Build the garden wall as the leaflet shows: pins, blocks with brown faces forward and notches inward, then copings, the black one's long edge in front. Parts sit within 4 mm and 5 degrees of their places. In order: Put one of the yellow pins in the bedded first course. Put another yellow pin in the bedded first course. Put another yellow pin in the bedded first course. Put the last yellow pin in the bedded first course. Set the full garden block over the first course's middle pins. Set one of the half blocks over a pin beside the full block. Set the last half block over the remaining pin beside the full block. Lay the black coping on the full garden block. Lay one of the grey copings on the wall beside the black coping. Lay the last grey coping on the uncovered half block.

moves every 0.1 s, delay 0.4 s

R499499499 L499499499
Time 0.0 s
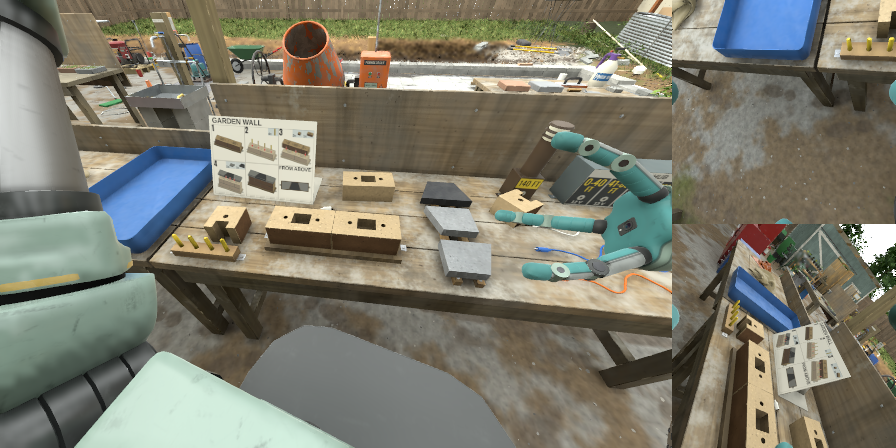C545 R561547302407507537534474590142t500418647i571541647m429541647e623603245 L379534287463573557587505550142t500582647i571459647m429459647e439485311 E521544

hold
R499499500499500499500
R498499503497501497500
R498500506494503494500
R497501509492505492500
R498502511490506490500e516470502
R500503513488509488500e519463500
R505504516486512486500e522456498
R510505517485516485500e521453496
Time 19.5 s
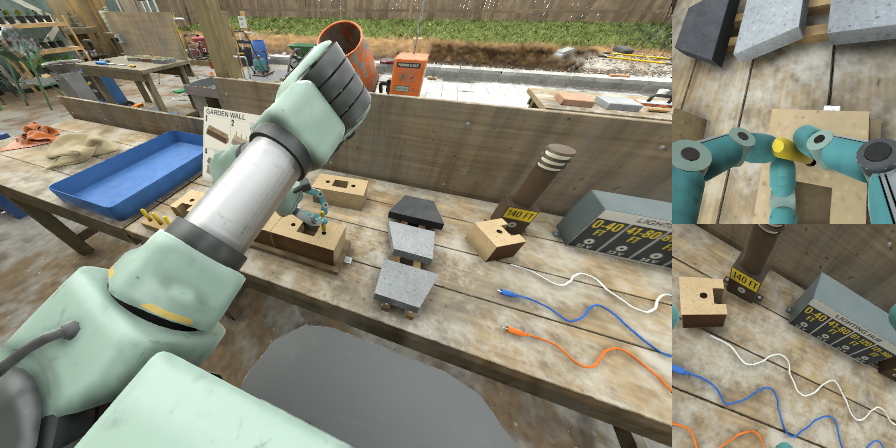C545 R640546304528562573593500464142t500418647i571541647m429541647e641543201 L490604361573567512517499401011t500516647i509493641m489493644e495522325 E521544

L498517500
L499509499
L499503499
hold
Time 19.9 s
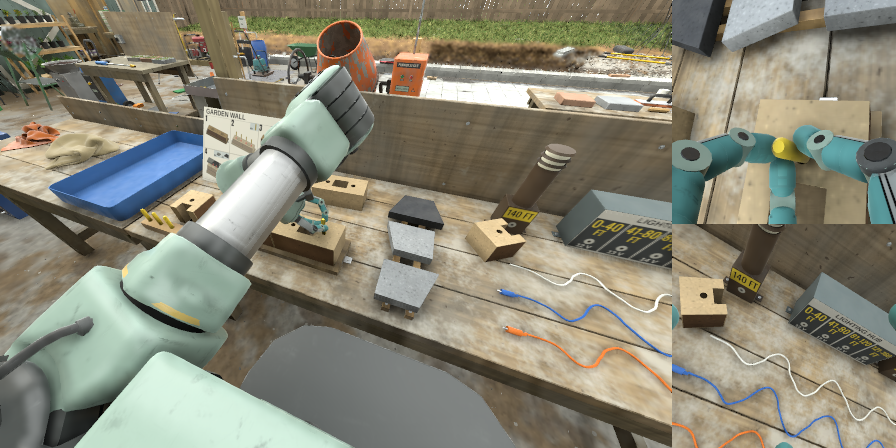C545 R640546304528562573593500464142t500418647i571541647m429541647e641543201 L490612360572569512517499401011t500516647i509493641m489493644e497529326 E521544

L499500499
hold
Lt500499500i499502499m501502499
Lt500499500i500501500m500501500
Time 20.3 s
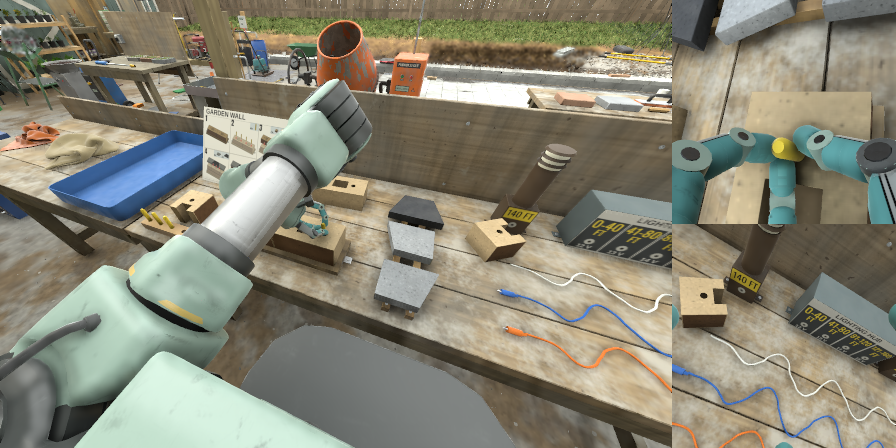C545 R640546304528562573593500464142t500418647i571541647m429541647e641543201 L490614360572568512517499402010t500516647i509493641m490493644e497531327 E521544

Lt500501500i501500500m499500500
Lt500502499i502499500m498499500
hold
Lt500501500m498499500
hold
Li498501500m498499501
Li497502500
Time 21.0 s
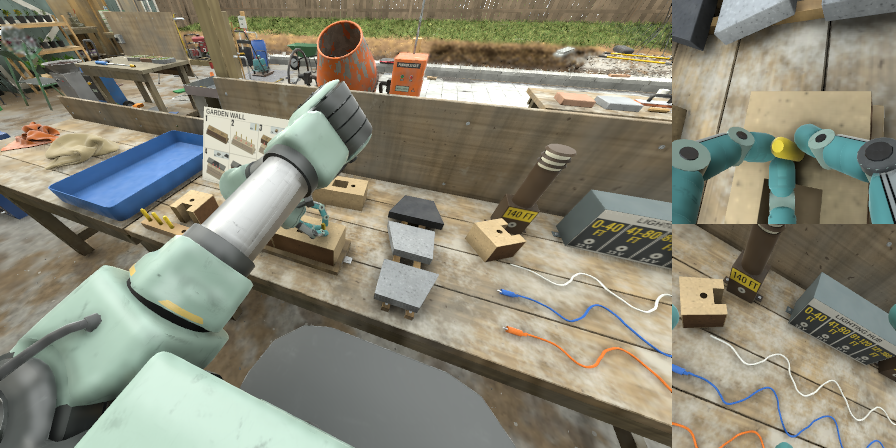C545 R640546304528562573593500464142t500418647i571541647m429541647e641543201 L490614360572569512517499401013t500518647i510492641m489492643e497531327 E521544

Lm498499501
hold
Lm498499501
Lt500503500i501499499m495497501
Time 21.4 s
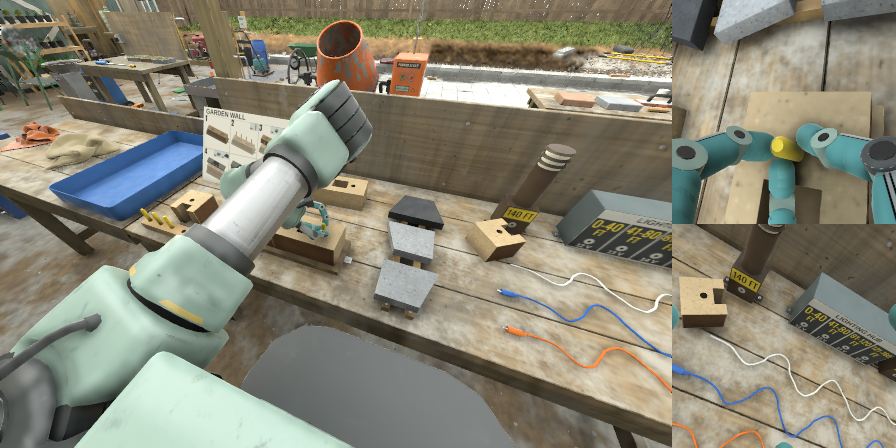C545 R640546304528562573593500464142t500418647i571541647m429541647e641543201 L490614360572569512517499401014t500518647i510492641m489492643e497531327 E521544

L498496499
L497491499m494497502
L495483499i501500500
L493475498m499500500
L491470498m502501499
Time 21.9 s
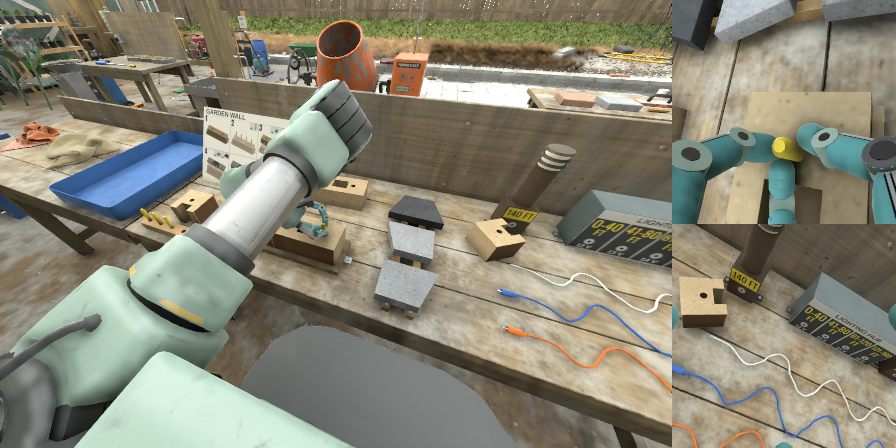C545 R640546304528562573593500464142t500418647i571541647m429541647e641543201 L490614360572569512517499401016t500520647i509492641m487491643e497531327 E521544

L490468498t500502500i505498503m500501500e492473494
L484471499500498501500i507497505m498500502
L476476500499494502500i508497505m497499502
L461486502499488503500i506498503m497499502
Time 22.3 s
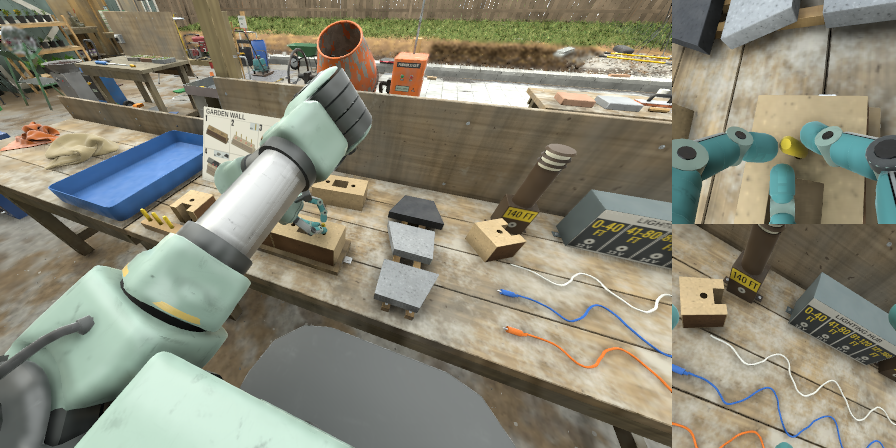C545 R640546304528562573593500464142t500418647i571541647m429541647e641543201 L489607360572569512517499402020t500521647i510492641m484489644e496526326 E521544

L449494504499483504500
L440501505499479504500
L436504506500477504500
L434506506500476504500e473512518
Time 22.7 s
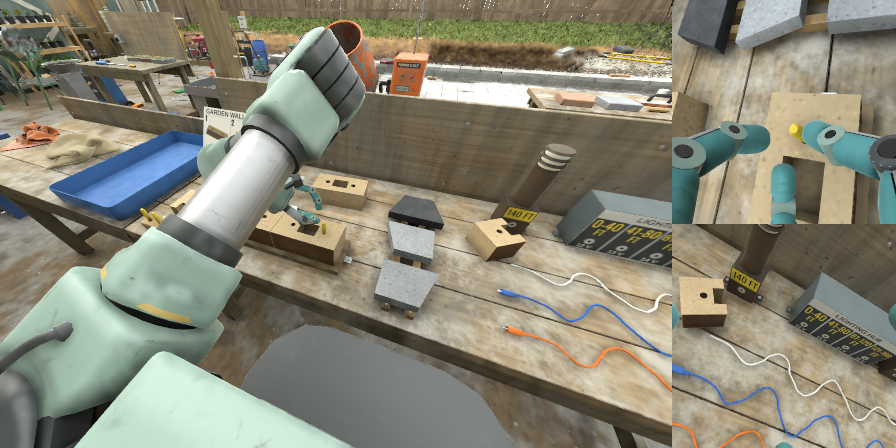C545 R640546304528562573593500464142t500418647i571541647m429541647e641543201 L482599360570570516523499403028t500523647i518489646m481489646e492518325 E521544

L434506506501475504500e472512517
L434506506501475503500
L434506506501475503500i501499501
L434506506502476502500
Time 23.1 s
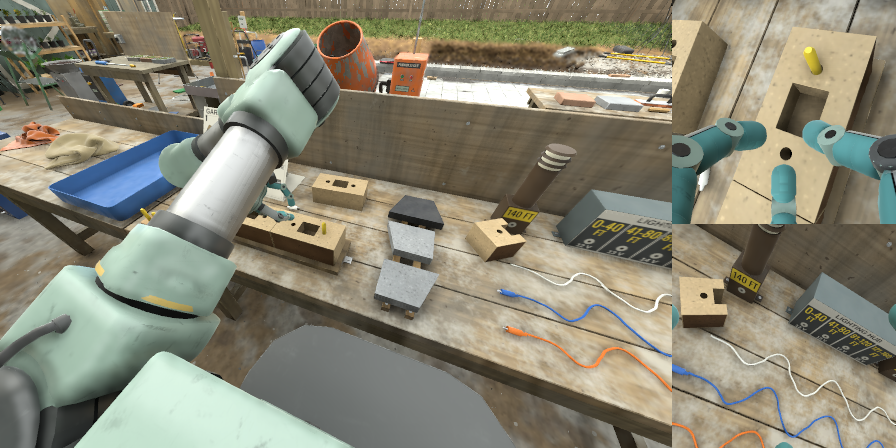C545 R640546304528562573593500464142t500418647i571541647m429541647e641543201 L464600363562573530544500410029t500523647i519489646m480488647e486519329 E521544

L435506506503476501500i501499500
L435506506504476500500e467522514
L435506506504475500500e468523512
L434506506505476500500
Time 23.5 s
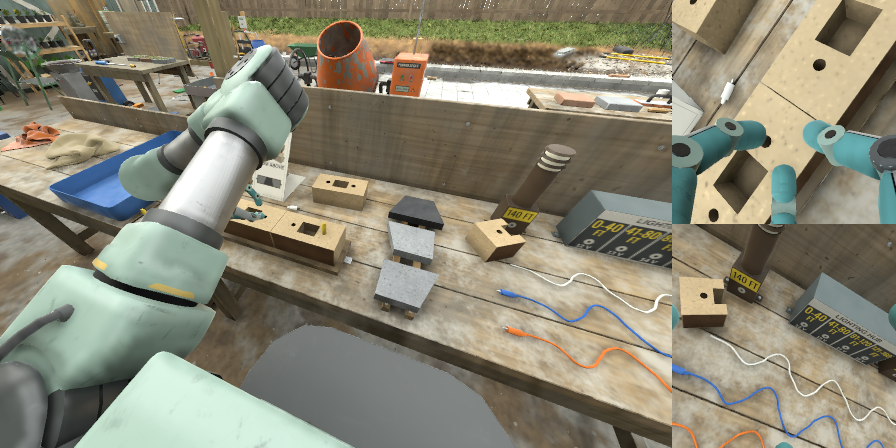C545 R640547304528562573593500464142t500418647i571541647m429541647e641544201 L439603366546575548570503429030t500523647i520488647m480488647e473525336 E521544

L434506506506476499500
L435506506507476499500
L435506506507476498500
L435506507508476498500
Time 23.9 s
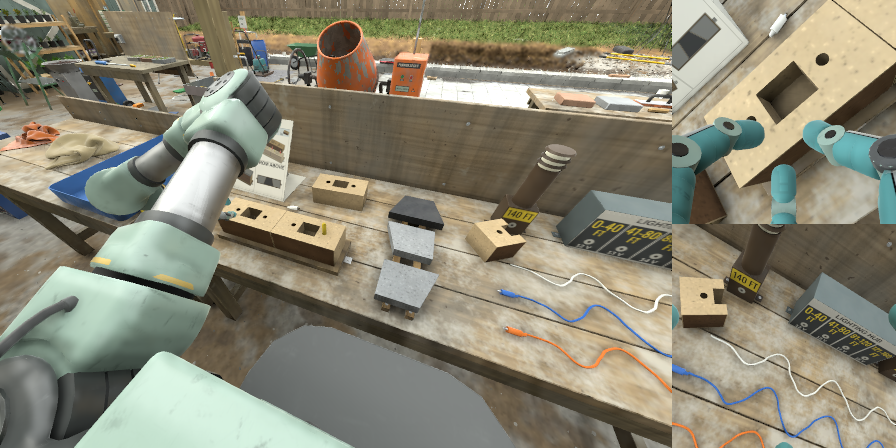C545 R640547304528562573593500464142t500418647i571541647m429541647e641544201 L417605369530572562587506451030t500523647i520488647m480488647e461532340 E521544

L435506507508477497500e469532503
L435507507509477497500e469530501
L436507506510478496500
L441509506510479496500
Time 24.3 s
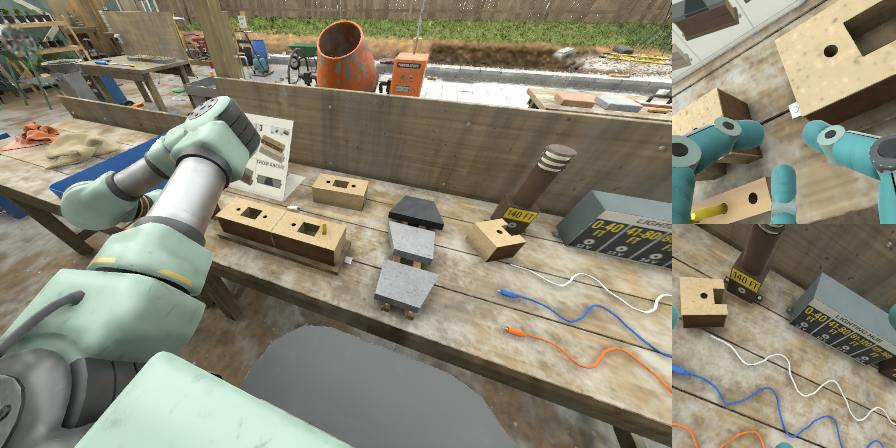C545 R640547304528562573593500464142t500418647i571541647m429541647e641544201 L394607372513566574597506478031t500523647i520488647m480488647e450542343 E521544

L448512506509482497500
L462517507507487498500
L476523507504492499500
L489527507
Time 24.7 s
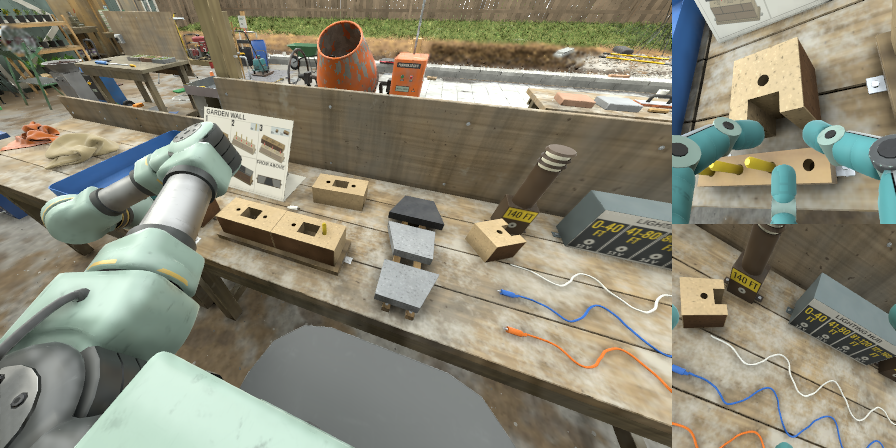C545 R640547304528562573593500464142t500418647i571541647m429541647e642544201 L375609374498559581600503501031t500523647i520488647m480488647e441550343 E521544

L496529506501498500500
L498527506
L499524505
L499517503
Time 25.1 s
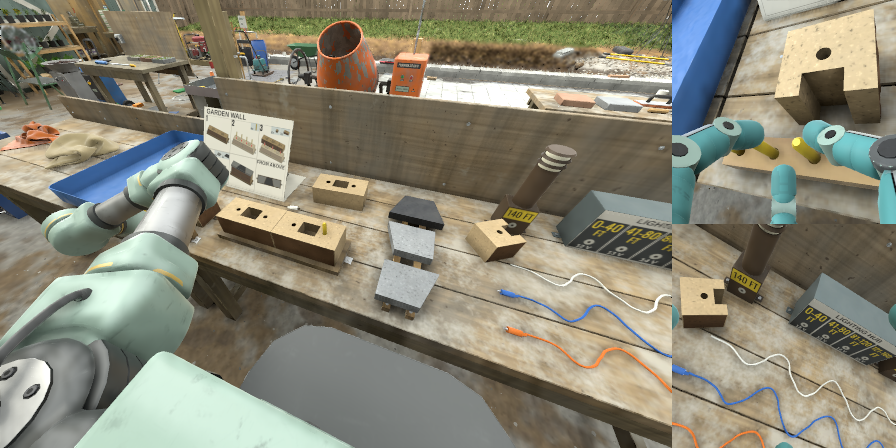C545 R640547304528562573593500464142t500418647i571541647m429541647e642544201 L362617377487553584599500516031t500523647i520488647m480488647e432559342 E521544

L500511502
L500505500
hold
hold
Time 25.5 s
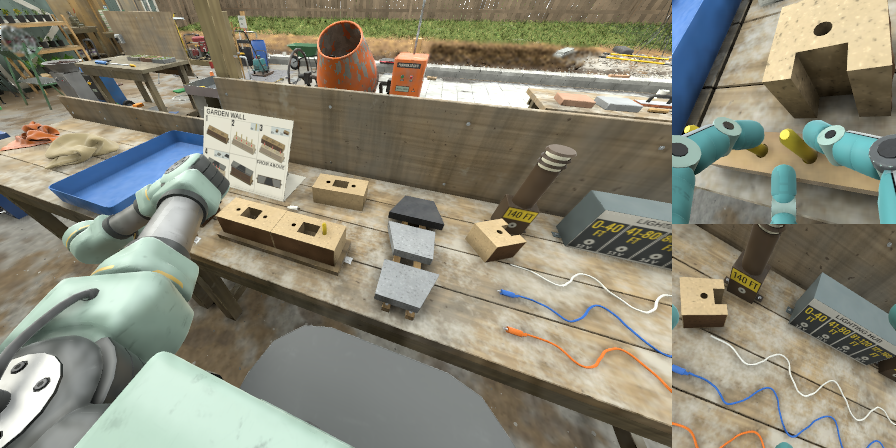C545 R640547304528562573593500464142t500418647i571541647m429541647e642544201 L361625379486552584599500516031t500523647i520488647m480488647e431563341 E521544

hold
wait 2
L501498499
hold
hold
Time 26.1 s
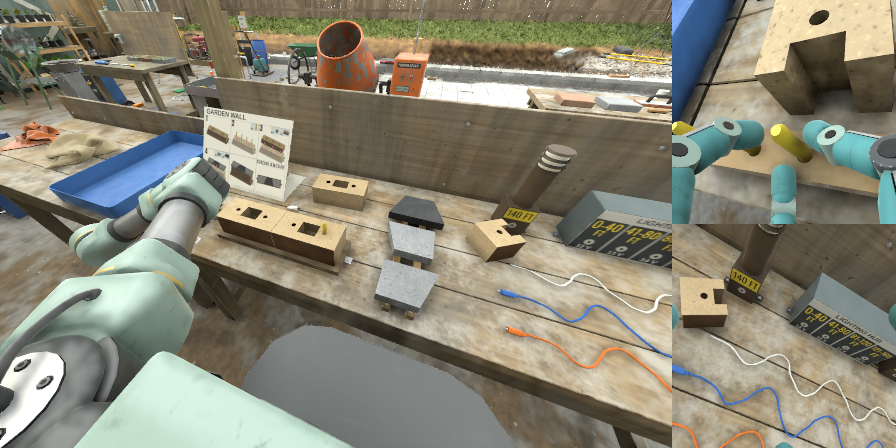C545 R640547304528562573593500464142t500418647i571541647m429541647e642544201 L361627380486552584599500516031t500523647i520488647m480488647e431565341 E521544

hold
hold
L500499500
L500500500
hold
L501500500
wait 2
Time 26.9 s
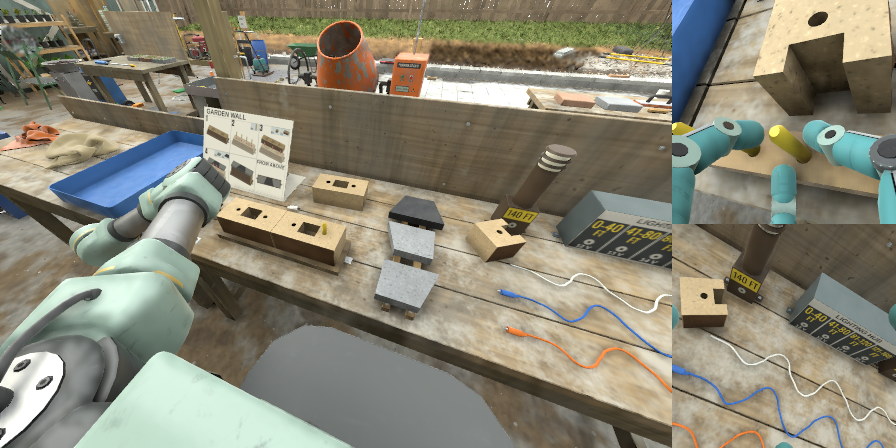C545 R640547304528562573593500464142t500418647i571541647m429541647e642544201 L362627380486552584599500516031t500523647i520488647m480488647e431565341 E521544

hold
L499499499t500498500i498501500m502501500
Li496503498m504502498
hold
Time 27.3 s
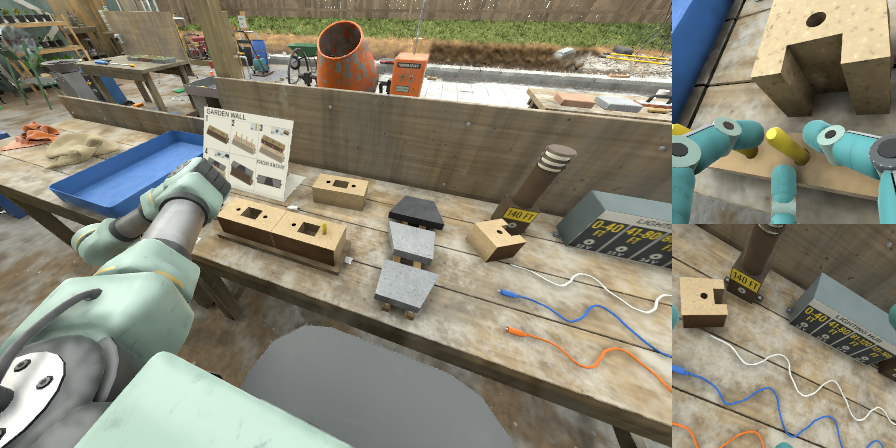C545 R640547304528562573593500464142t500418647i571541647m429541647e642544201 L362627380486552584599500516030t500523647i520488647m480488647e432565341 E521544

Lt500498500i496503498m504502498
Li496502498m504502498
Lt500498500i496502498m504503498
Lt500497500i496502498m504503498
Li496502498m504502498
Lt500497500i496502498m504502498
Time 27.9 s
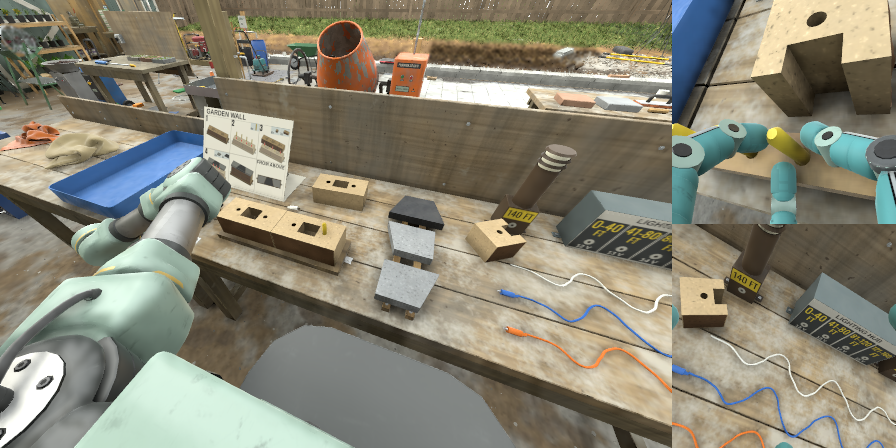C545 R640547304528562573593500464142t500418647i571541647m429541647e642544201 L362627380486552584599500516022t500521647i516491645m485491645e431565341 E521544

Lt500497500i496502498m504502498
Li497503498m503503498
Lt500496499m503503498
Lt500494498
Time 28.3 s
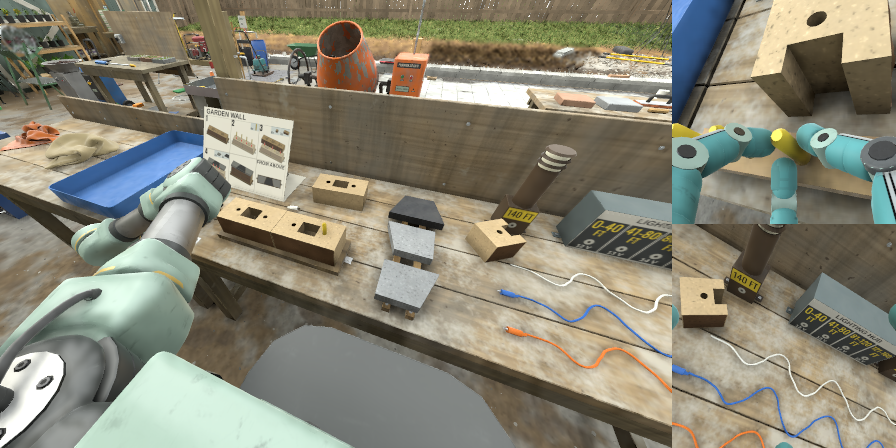C545 R640547304528562573593500464142t500418647i571541647m429541647e642544201 L362627380486552584599500516014t500518647i512493642m489493643e431565341 E521544

Lt500493497m501503499
L500497499i499502499m500503499
L500494499
L500489500
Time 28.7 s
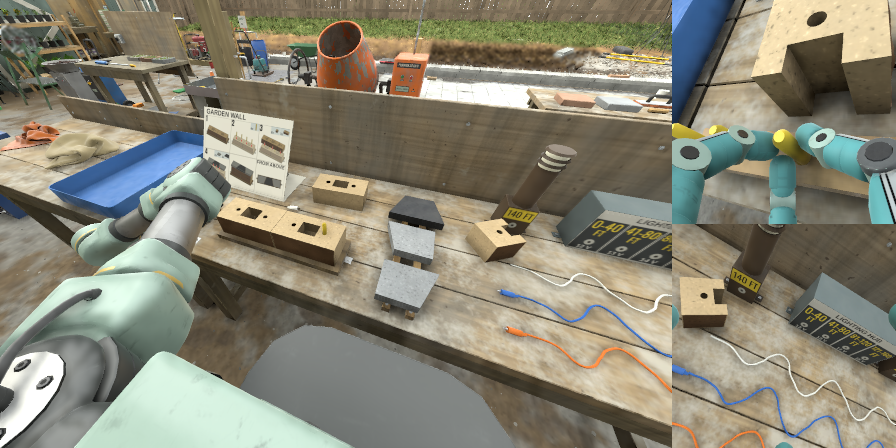C545 R640547304528562573593500464142t500418647i571541647m429541647e642544201 L362627380486552584599500516011t500518648i510494641m492494642e431565341 E521544

L500483500
L500476499
L500470498
L501467498500501500500
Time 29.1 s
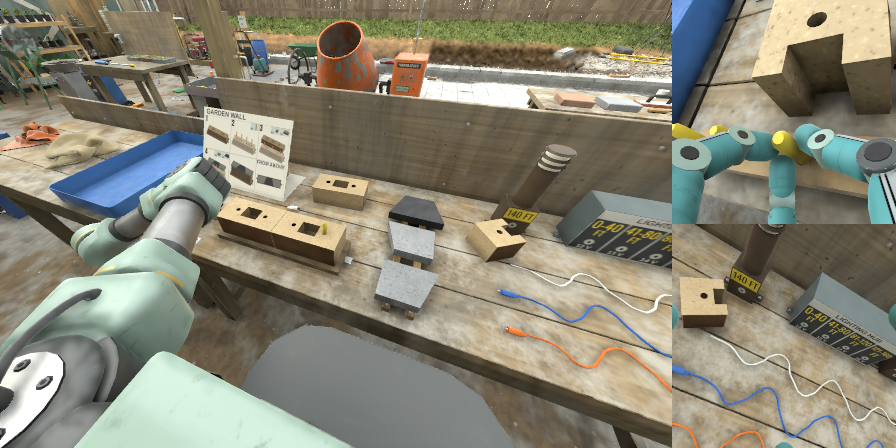C545 R640547304528562573593500464142t500418647i571541647m429541647e642544201 L362627380486552584599500516010t500517647i510493641m491494642e432565341 E521544

L504466499499502500500
L513469498498505500500
Re500499502 L523473497497508501500e517483503
L537479496496513501500
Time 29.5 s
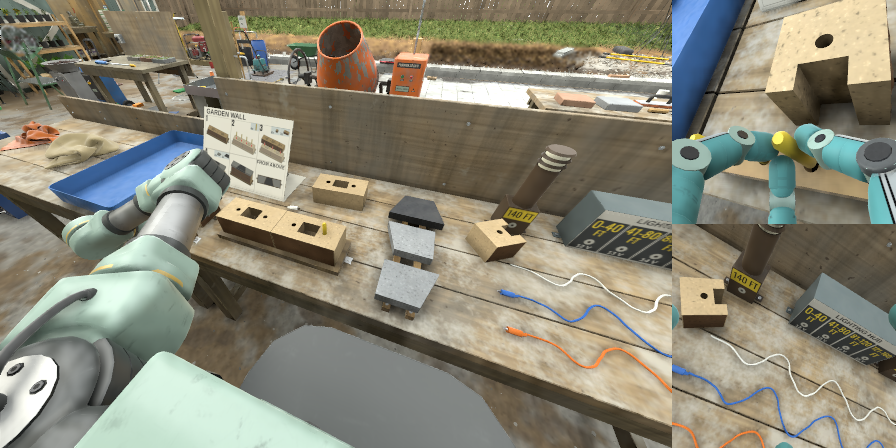C545 R640547304528562573593500464142t500418647i571541647m429541647e642544201 L362619380486553584599500516010t500517647i510493641m491494642e433558342 E521544

L549483495495517502500
L558485494494521501500
L562487493494523501500
L563488493494524501500
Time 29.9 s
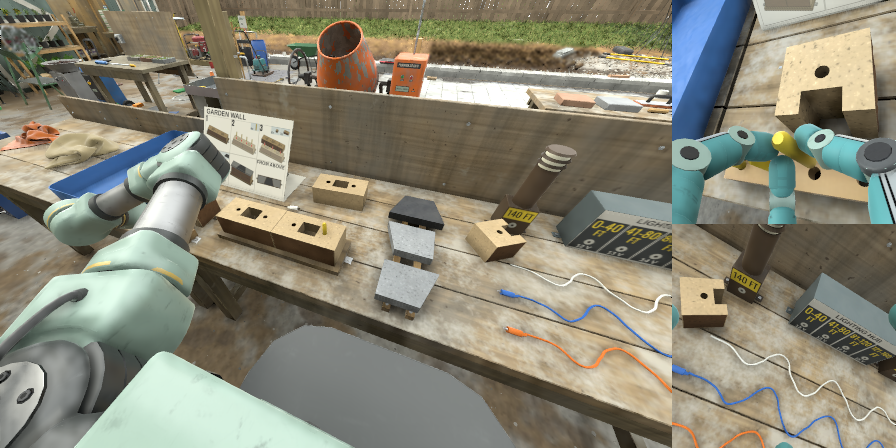C545 R640547304528562573593500464142t500418647i571541647m429541647e642543201 L367609380491555583599501510010t500517647i510493641m491494642e437552343 E521544

L563489493495524501500
L563490494496524500500
L563491494497524500500e523467493
L563493494497525499500
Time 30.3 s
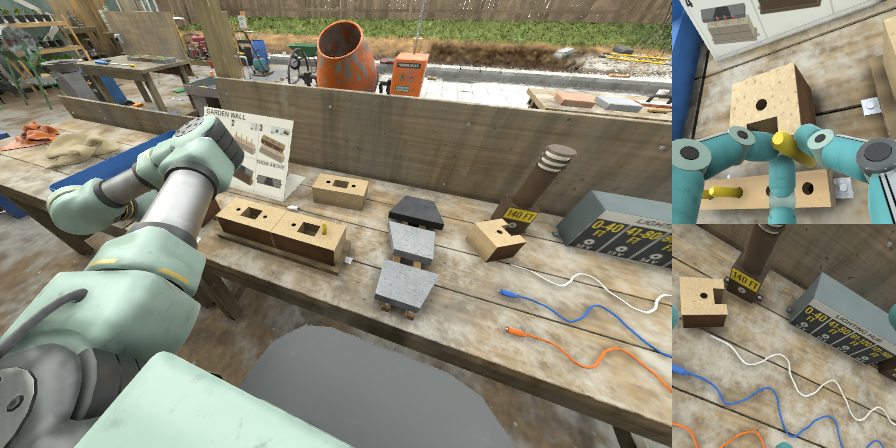C545 R640547304528562573593500464142t500418647i571541647m429541647e641543201 L386605378509560579599503487010t500517647i510493641m491494642e446544343 E521544

L563494494498525500500
L563496493498525499500
L563497494499524499500
L563497494500524498500
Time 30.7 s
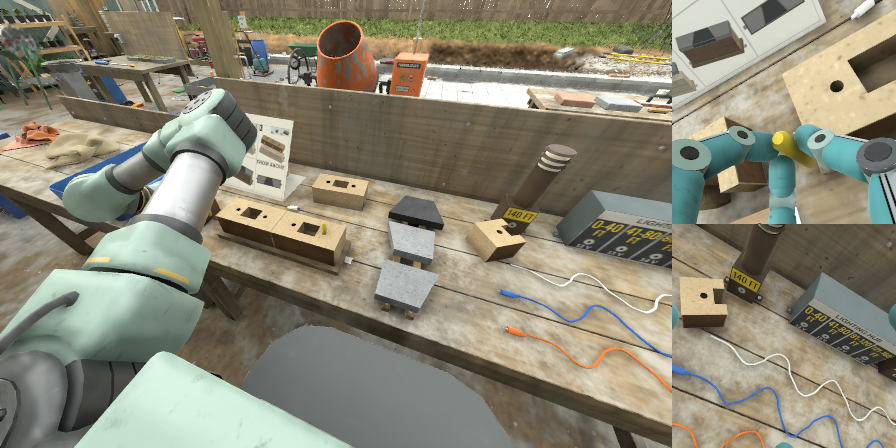C545 R640547304528562573593500464142t500418647i571541647m429541647e641543201 L409602376529564571592503460010t500517647i510493641m491494642e454532341 E521544

L563497494501524497500
L563497494501524497500e523487491
L562497494502524496500
L557498495502522496500
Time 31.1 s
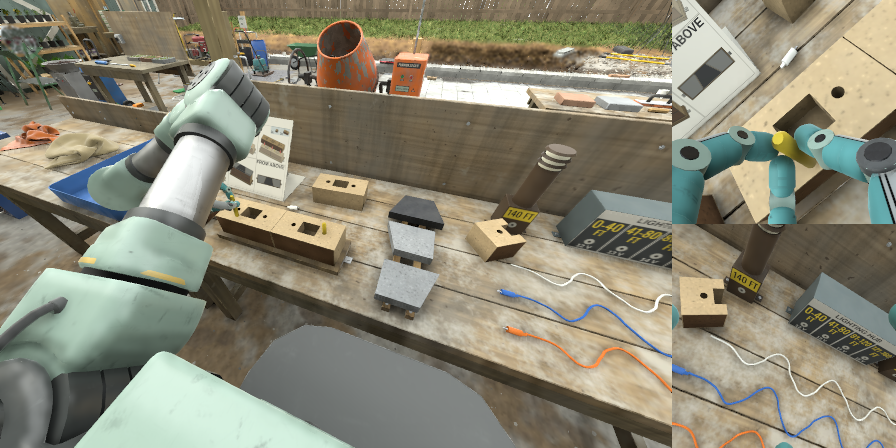C545 R640546304528562573593500464142t500418647i571541647m429541647e641543201 L431601373548565559577501436010t500517647i510493641m491494642e463526338 E521544

L550498495502519496500
L538498496501514497500
L526498497501510498500
L513498498
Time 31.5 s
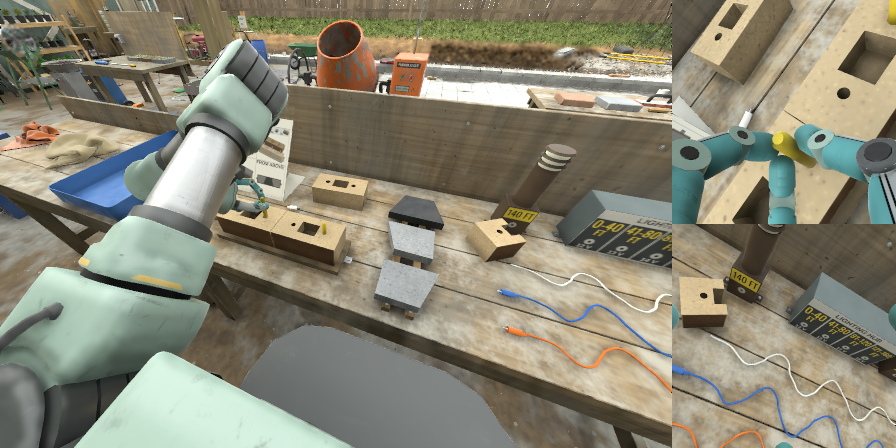C545 R640546304528562573593500464142t500418647i571541647m429541647e641543201 L453600371565562544556500417010t500517647i510493641m491494642e470521335 E521544

hold
L500499500
hold
hold
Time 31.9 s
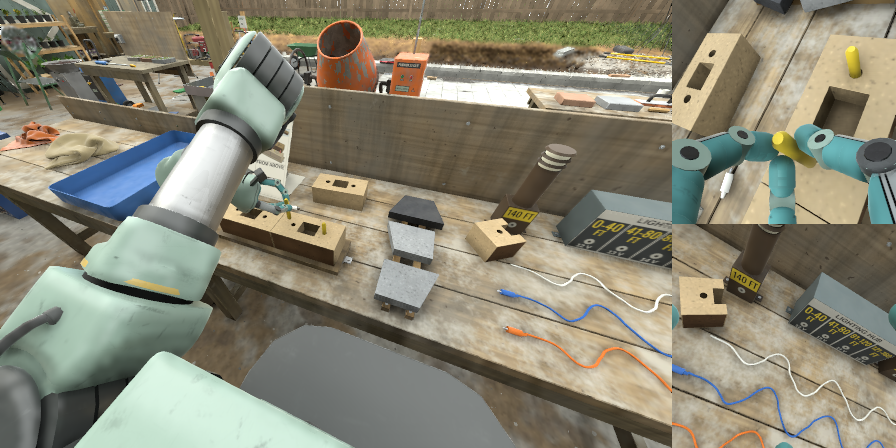C545 R640546304528562573593500464142t500418647i571541647m429541647e641543201 L466600370573559534542500409010t500517647i510493641m491494642e475520333 E521544

hold
L498499499
L497500499
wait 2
L498499500
hold
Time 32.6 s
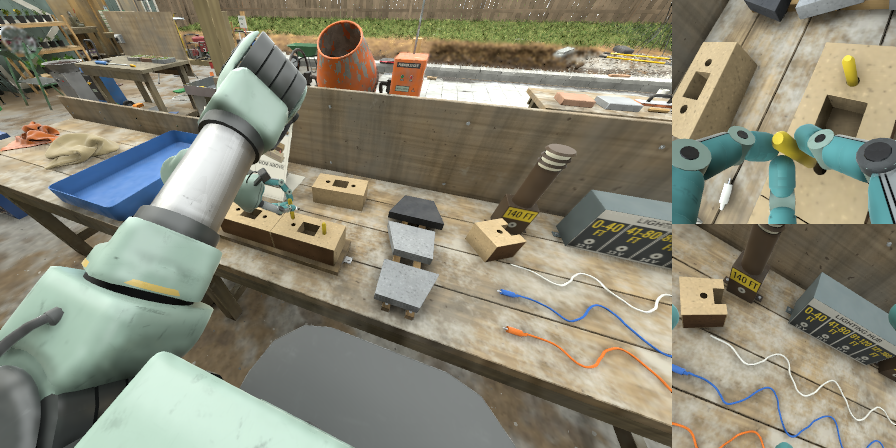C545 R640546304528562573593500464142t500418647i571541647m429541647e641543201 L467600370574559533541500409010t500517647i510493641m491494642e475520333 E521544

hold
L499502499
L499506498499499499500
L499511498498499499500
L498514498498498499500
L498515498
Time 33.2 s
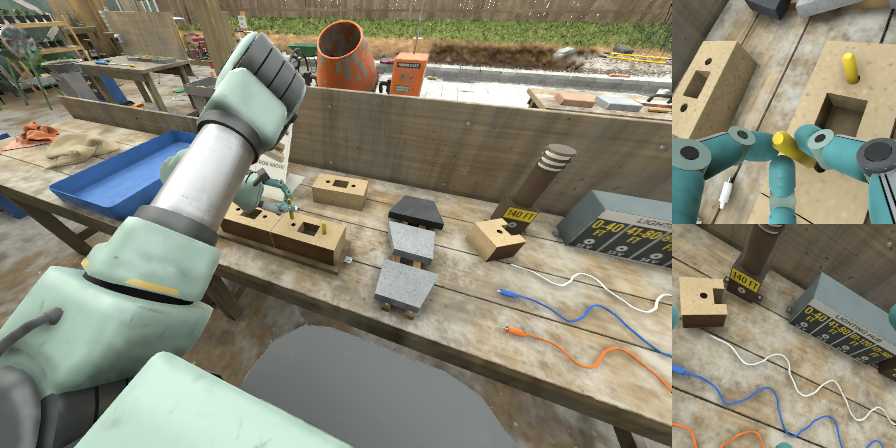C545 R640546304528562573593500464142t500418647i571541647m429541647e641543201 L466600370574559533541500409010t500517647i510493641m491494642e475521334 E521544

L498516498
L499520499
L499523500
L499521499e498518506
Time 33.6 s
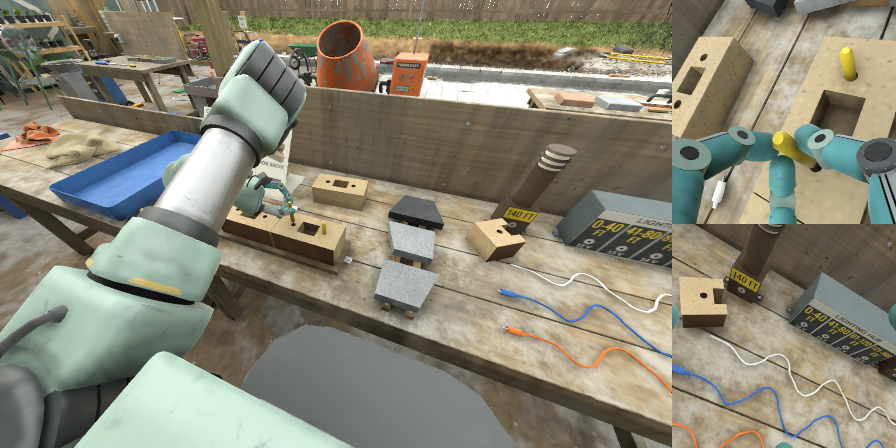C545 R640546304528562573593500464142t500418647i571541647m429541647e641543201 L466604370574559533542498409010t500517647i510493641m491494642e474524335 E521544

L498515500
L498508499
L499503499
Lm499502499
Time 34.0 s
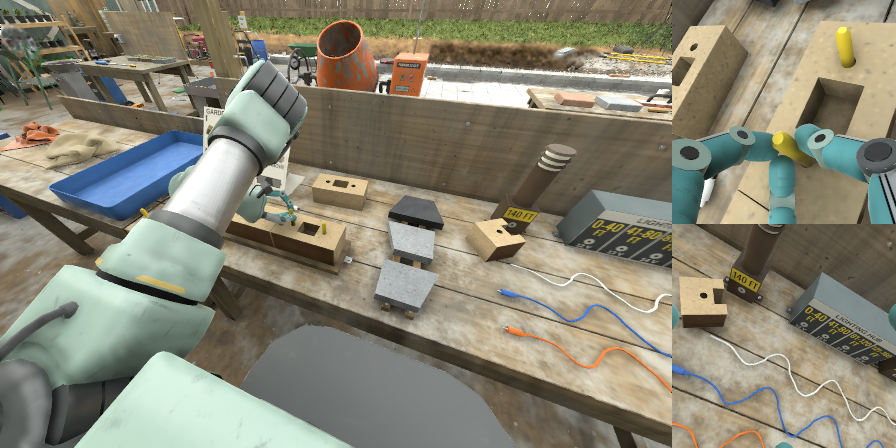C545 R640546304528562573593500464142t500418647i571541647m429541647e641543201 L466611369573559533543498410010t500517647i510493641m491494642e474531337 E521544

Lm499502500
hold
Lt500496498i500502499
Lt500499500i500501500m499501500
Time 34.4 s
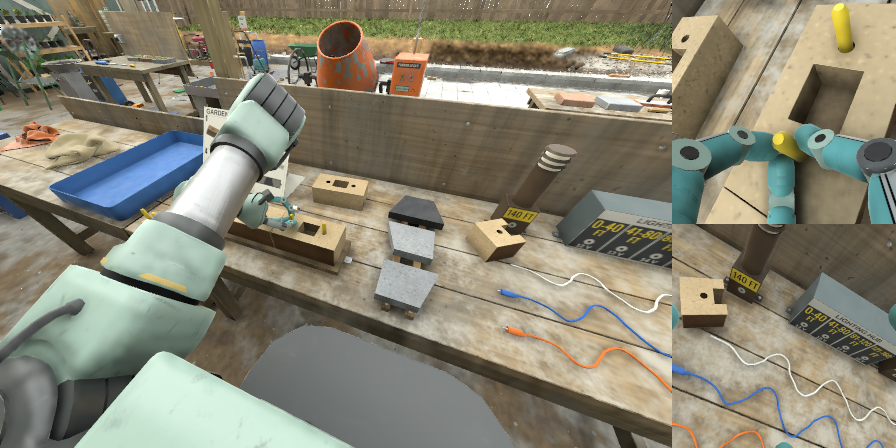C545 R640546304528562573593500464142t500418647i571541647m429541647e641543201 L466614369573559534543498410009t500517647i510493641m493494641e473532338 E521544

Lt500501500i501500500m499500500
Lt500502500i502499500m498499500
hold
hold
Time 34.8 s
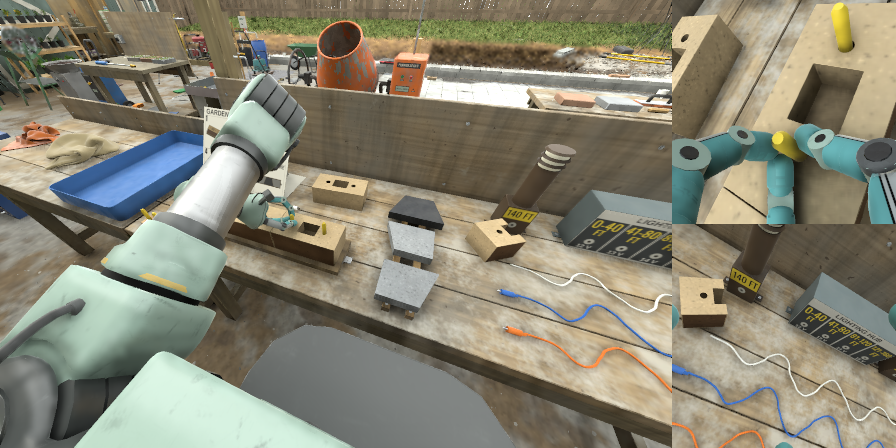C545 R640547304528562573593500464142t500418647i571541647m429541647e641543201 L466614369573559534543498410010t500517647i510493641m494494640e473532338 E521544

Li499500500m497498501
Li498501500m496498502
Li497502500
Lm495498502
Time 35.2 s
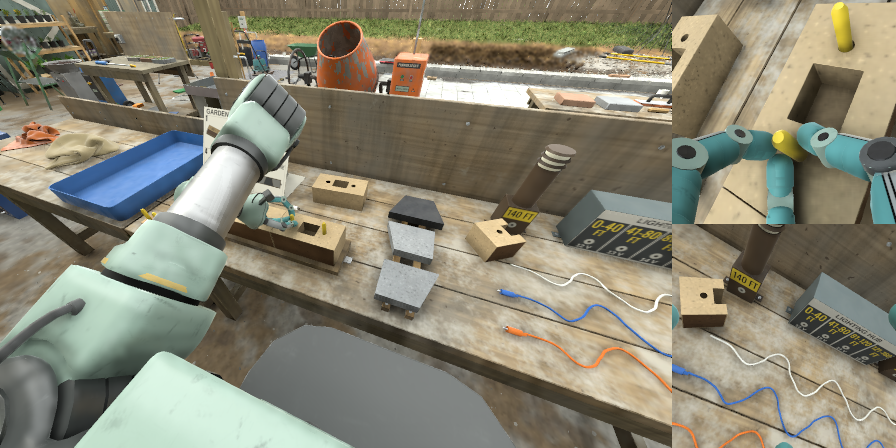C545 R640547304528562573593500464142t500418647i571541647m429541647e641543201 L466614369573559534543498410012t500519647i512492641m494494639e473532338 E521544

hold
Lm494498503
Lt500503500i502499500m491496503
L498497499
L497494499m490495503
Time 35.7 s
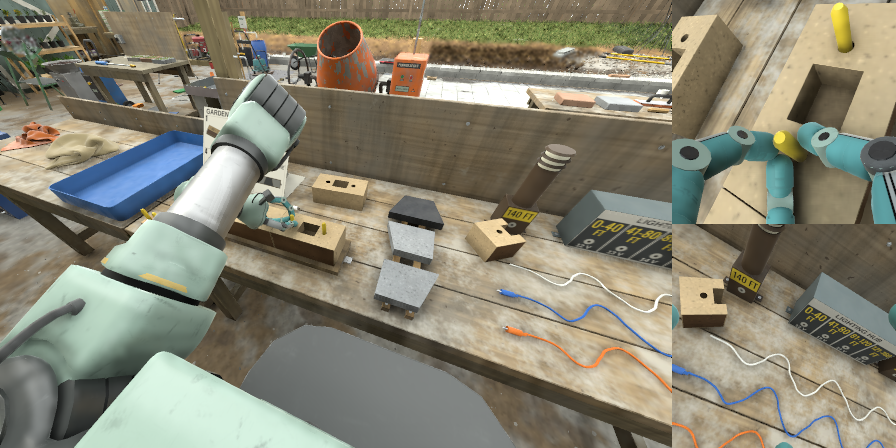C545 R640547304528562573593500464142t500418647i571541647m429541647e641543201 L466614369573559534543498410011t500519647i510493642m494493639e473532338 E521544

L495488498m490495504
L494481498
L493473497
L492469496t500502500i504498503m499501502
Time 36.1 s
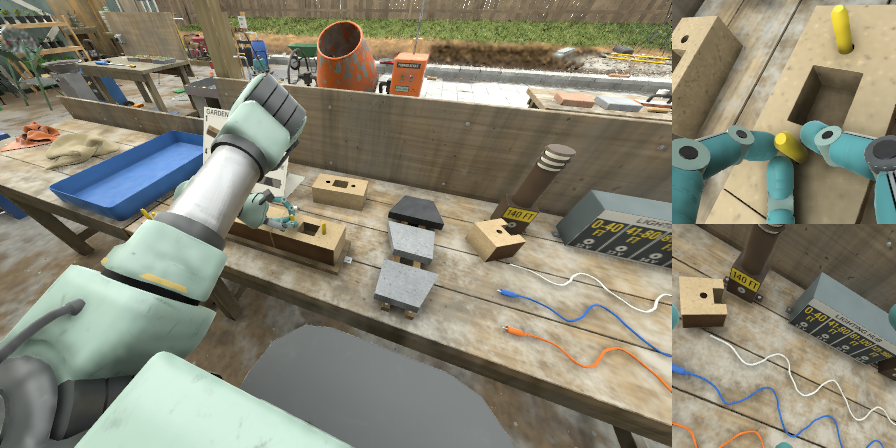C545 R640547304528562573593500464142t500418647i571541647m429541647e641543201 L466613369573559533543498410016t500522648i511493642m490491640e473531338 E521544

L487470496499498500500t500502499i507497504m499501502
L480474498499496501500t500501499i507497504m498501502
L467482500499491502500i505498502
L456490502499487502500i503498501m498500501
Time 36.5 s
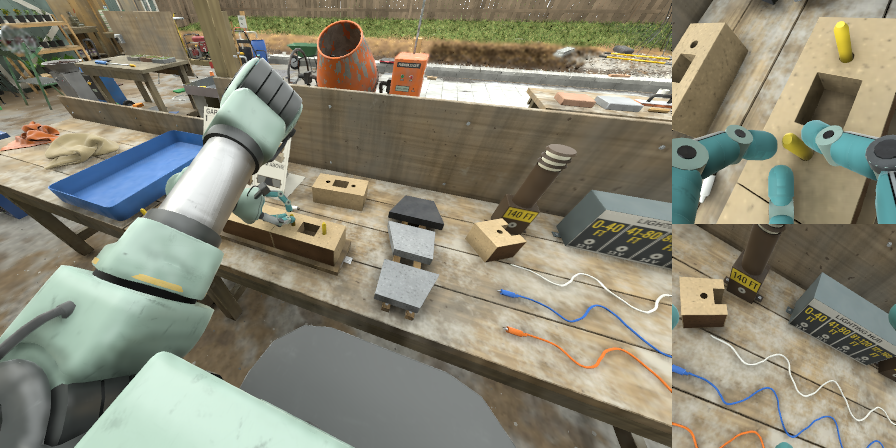C545 R640546304528562573593500464142t500418647i571541647m429541647e641543201 L464606369573559533543498410023t500523648i512492642m483488644e472525336 E521544

L444498504498482503500i502499501e475505507
L437504505498480503500m499499501
L432507506499478503500
L431508506499477503500
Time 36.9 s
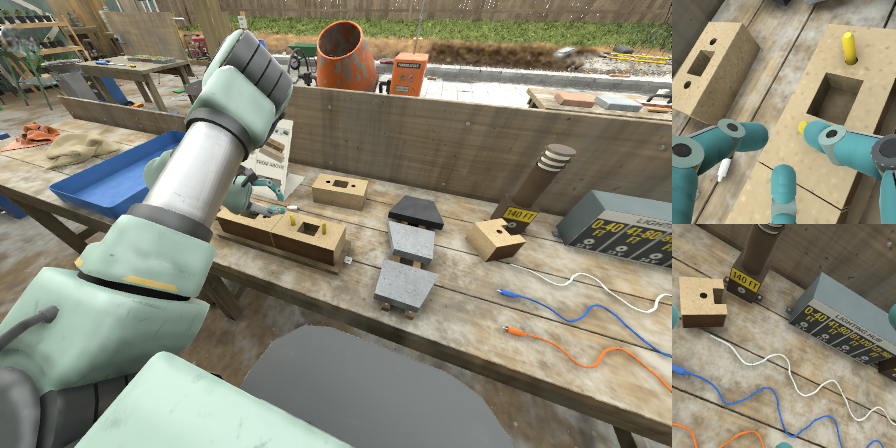C545 R640547304528562573593500464142t500418647i571541647m429541647e641543201 L455599369569561539550498414029t500524647i519489646m481489646e468520335 E521544

L431507506500476503500
L432507506500476502500
L432507506502477502500e473527508
L432507506502477501500e472528507
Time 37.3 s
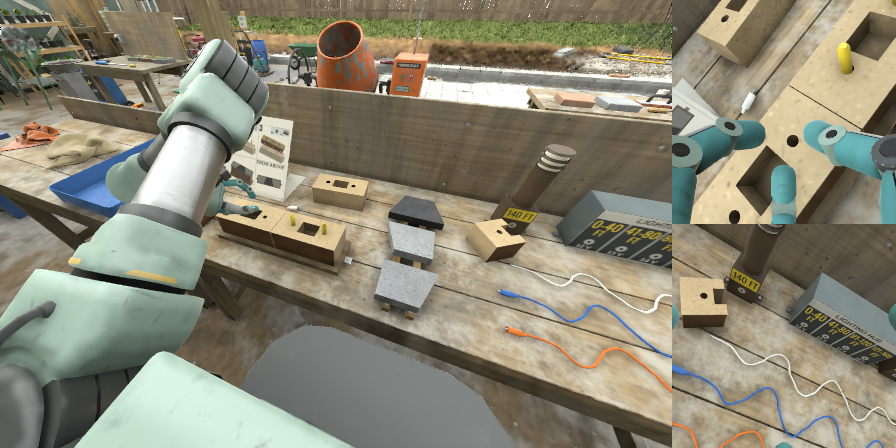C545 R640547304528562573593500464142t500418647i571541647m429541647e641543201 L437601371558564551567498426031t500524647i520488647m480488646e461523337 E521544

L432507506503477501500e474531506
L432507505503476500500e475533505
L432507506504477500500
L432507506504477500500
